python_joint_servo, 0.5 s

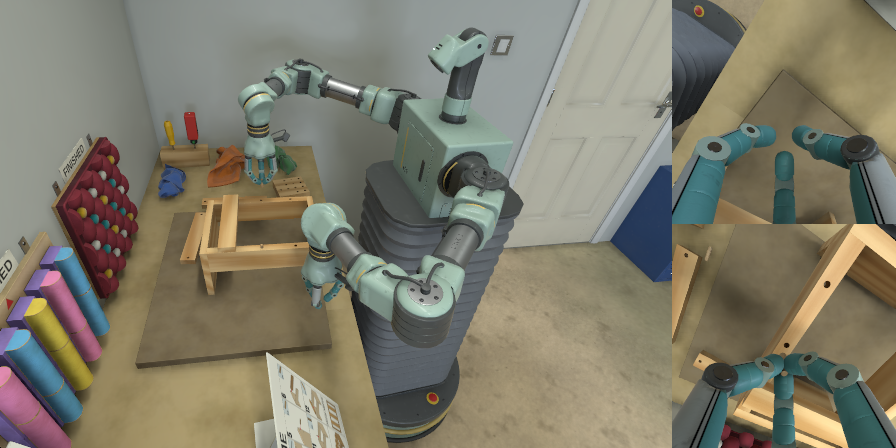R joints 100 38 -92 102 -119 113 120, 497 -185 258, 0 -1 -100, 7 100 -1, 2, tips 0 -9 146, 7 4 146, -9 5 146. L joints 87 51 -92 125 -128 106 105, 401 222 164, 0 0 -100, 43 90 0, 18, tips 0 17 147, 14 -9 147, -15 -8 147. Torso joints 426. Base. Camera 555 828 900, -22 -75 -63, -97 24 6
right.servo_j([1.739, 0.671, -1.605, 1.776, -2.079, 1.975, 2.102])
right.gripper.move(0.002)
right.move_thumb(0.000, -0.009, 0.146)
right.move_index(0.007, 0.004, 0.146)
right.move_middle(-0.009, 0.005, 0.146)
left.servo_j([1.514, 0.887, -1.600, 2.190, -2.235, 1.857, 1.837])
left.gripper.move(0.018)
left.move_thumb(0.000, 0.017, 0.147)
left.move_index(0.014, -0.009, 0.147)
left.move_middle(-0.015, -0.008, 0.147)
torso.move(0.426)
base.move(0.000, 0.000, 0.000)

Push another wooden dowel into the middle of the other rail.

right.servo_j([1.676, 0.645, -1.606, 1.763, -2.111, 1.925, 2.141])
right.gripper.move(0.000)
right.move_thumb(0.000, 0.002, 0.140)
right.move_index(-0.006, -0.004, 0.138)
right.move_middle(0.005, -0.004, 0.137)
left.servo_j([1.514, 0.888, -1.599, 2.191, -2.235, 1.857, 1.837])
